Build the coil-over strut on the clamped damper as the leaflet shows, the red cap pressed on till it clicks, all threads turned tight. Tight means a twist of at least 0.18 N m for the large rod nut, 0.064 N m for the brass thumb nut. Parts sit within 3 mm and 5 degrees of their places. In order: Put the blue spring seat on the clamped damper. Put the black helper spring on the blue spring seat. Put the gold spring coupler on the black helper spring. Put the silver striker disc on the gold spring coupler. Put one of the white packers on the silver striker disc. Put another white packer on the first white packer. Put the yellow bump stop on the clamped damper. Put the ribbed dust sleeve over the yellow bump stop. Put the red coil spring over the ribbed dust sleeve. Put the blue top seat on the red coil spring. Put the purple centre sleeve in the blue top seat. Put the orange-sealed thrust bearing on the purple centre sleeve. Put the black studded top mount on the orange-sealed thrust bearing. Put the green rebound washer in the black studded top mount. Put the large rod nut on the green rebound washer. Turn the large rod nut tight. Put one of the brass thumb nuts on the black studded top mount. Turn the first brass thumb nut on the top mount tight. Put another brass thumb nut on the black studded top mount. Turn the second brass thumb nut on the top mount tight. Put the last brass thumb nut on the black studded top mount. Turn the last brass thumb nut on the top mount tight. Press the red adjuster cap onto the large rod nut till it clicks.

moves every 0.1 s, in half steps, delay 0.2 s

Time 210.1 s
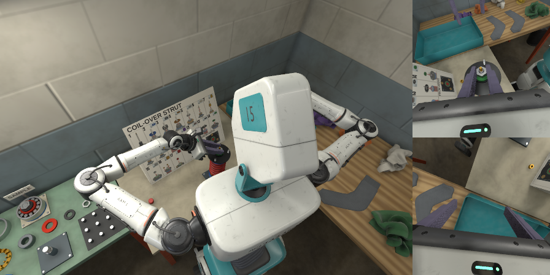C552 R597709427500600500423500564128e659658386 L524702392572563528536500407025e418653324

hold
hold
hold
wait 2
L502500500500498500500
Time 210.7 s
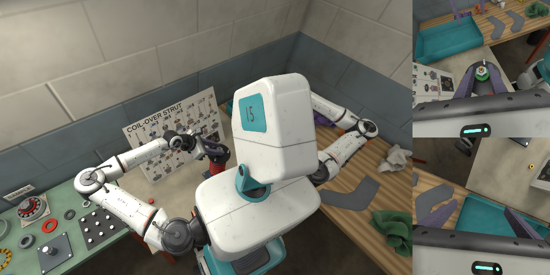C552 R597709427500600500423500564128e659658386 L523702392572563528536500407037e418653324

L503496503499492504500
L505494503496484509500e514442510
L503496503492470516500
L501500502489458520500
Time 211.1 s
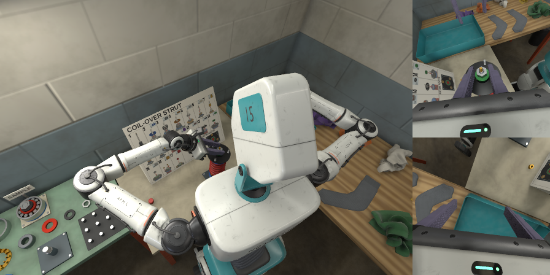C552 R597709427500600500423500564128e659658386 L524702393570565531540500408037e418652325

L500502502484450523500
L497502503478444523500
L495504503474438522500
L495502503472434520500
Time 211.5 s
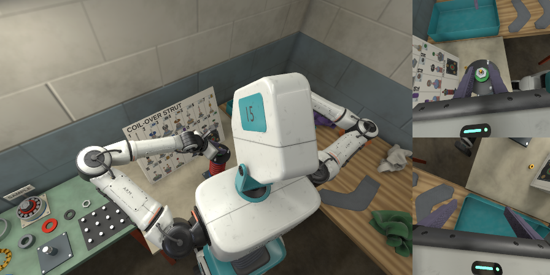C552 R597709427500600500423500564128e659658386 L524702393547578542567500426037e428629329

L494502500469434517500
L494504499467436514500
L497504495466436510500
L498504493466436506500
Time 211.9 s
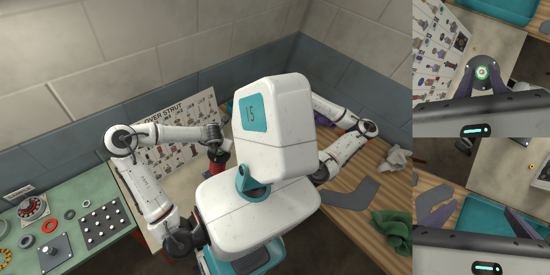C552 R597709427500600500423500564128e659658386 L523702394515591538594499466037e447615337

L498502491465436499500
L500504494464436495500
L499504498469436494500
L500504500479434493500
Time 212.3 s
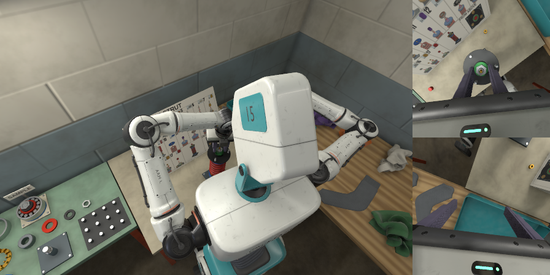C552 R597709427500600500423500564128e659658386 L522703392499599515599499514037e461613345

L500502500489432495500
L500500498497434497500
L500502500500444500500
L500506500500464500500e512486495
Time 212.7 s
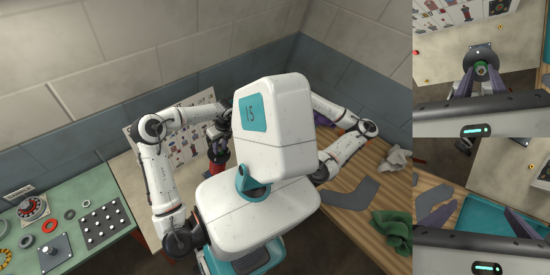C552 R597709427500600500423500564128e659658386 L522704392500600500579500561037e465615348

L500506502500482500500
L500502500500494500500
hold
L500500500500500500500
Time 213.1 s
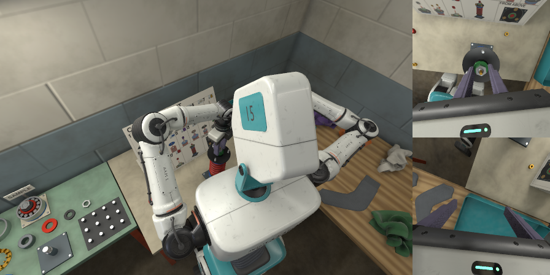C552 R597709427500600500423500564128e659658386 L522705392500600500562500578037e467613347

hold
L500500500500500500477
hold
hold
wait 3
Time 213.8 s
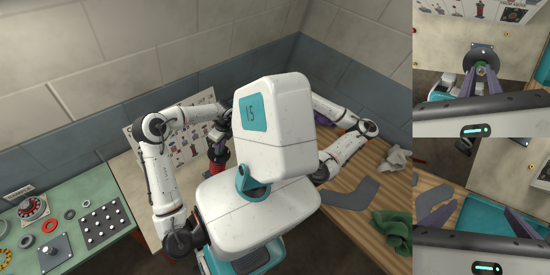C552 R597709427500600500423500564128e659658386 L522705392500600500562500578025e467613347

hold
L500502500
L500502500500522500500
L500502500500564500500
L500504500500598500500
L500504500500608500500
L500504500500610498500
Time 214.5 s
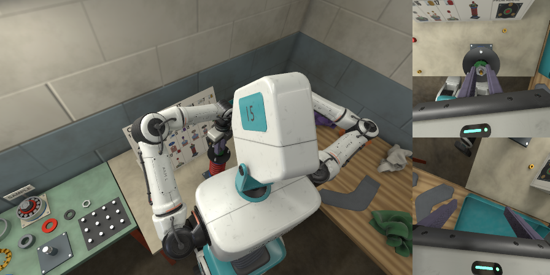C552 R597709427500600500423500564128e659658386 L522705392500600500578500563025e466614348

L500504500500612498500
L500504500500612500500e487530511
L500502500500610500500
L500502500500610500500
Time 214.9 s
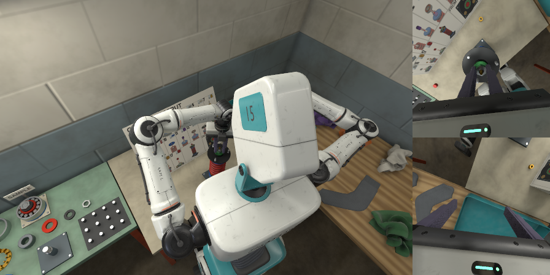C552 R597709427500600500423500564128e659658386 L522705392500600500599500486025e461622351

L500502500500612500500
L500502500498610500500
L500502500498610500500e494524509
L500502500500610500500
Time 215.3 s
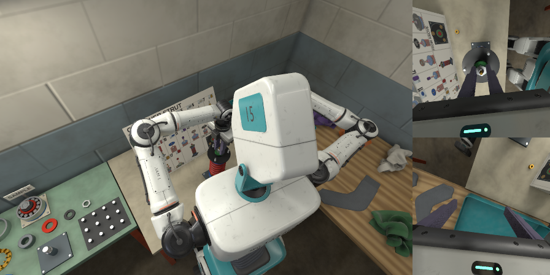C552 R597709427500600500423500564128e659658386 L522705392500600500556500417025e458628354

L500502500500610500500
L500502500498610500500
L500502500498610500500
L500502498500610500500e497518505
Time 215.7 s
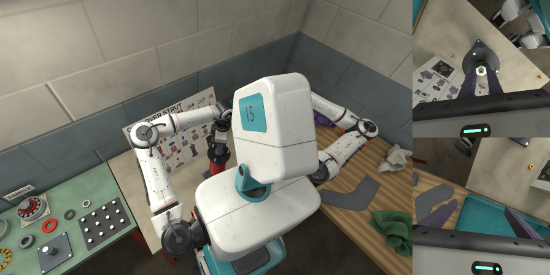C552 R597709427500600500423500564128e659658386 L522705392500600500477500403025e457633355

L500502498500610500500
L500502498498610500500
L500502498500610500500
L500502498500610500500
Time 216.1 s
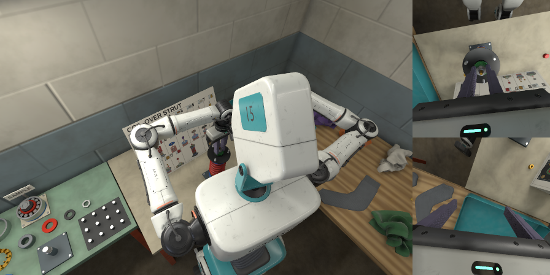C552 R597709427500600500423500564128e659658386 L522705392500600500413500451025e456638357

L500502498500610500500
L500502500500590500500
L500502500500546500500
hold
